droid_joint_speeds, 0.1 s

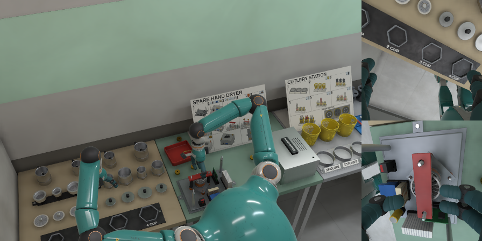R joints 138 71 -94 124 126 -78 99, 354 -117 975, -19 8 -98, 89 -41 -21, 44, tips 0 -31 129, 12 30 131, -12 30 131. L joints 125 86 -70 94 -70 110 -50, 484 328 1085, 0 0 -100, 0 -100 0, 126, tips 0 75 145, 12 -74 147, -12 -74 147. Torso joints 394. Base. Camera -430 704 2346, 55 -49 -68, -67 -74 -1

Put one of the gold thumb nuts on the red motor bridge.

[0.01, 0.01, 0.01, 0.00, 0.01, -0.01, 0.00, 0.65, 0.000, 0.000, 0.000, 0.000, 0.000, 0.000, 0.000, 0.000, 0.000, 0.00, 0.00, 0.00, 0.00, 0.00, 0.00, 0.00, 0.00, 0.000, 0.000, 0.000, 0.000, 0.000, 0.000, 0.000, 0.000, 0.000, 0.000, 0.000, 0.000, 0.00]
